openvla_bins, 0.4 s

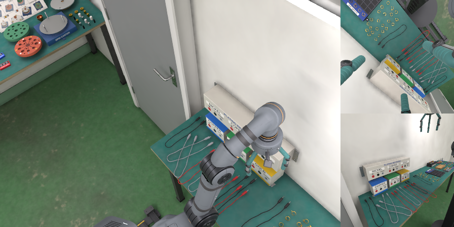R 341 181 1342, 14 58 80, -79 55 -26, 128. Base. Camera 2564, -14 -58 -80

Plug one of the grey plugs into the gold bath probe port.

128 128 128 128 128 128 255 145 128 128
